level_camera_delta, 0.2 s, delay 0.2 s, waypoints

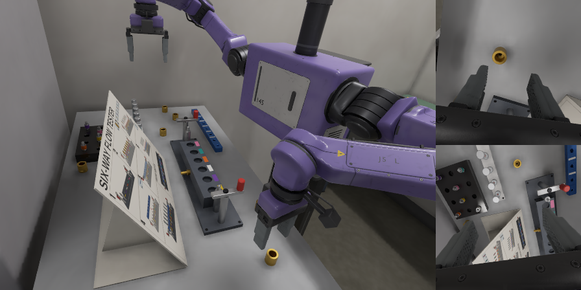R -207 202 833, 0 100 0, 97 0 26, 94. L 161 433 350, 0 100 0, -86 0 -52, 58. Base. Camera 534, 5 53 85, 100 -10 0

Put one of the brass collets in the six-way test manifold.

R500501501500500500500 L516538504500520500500 B500500500
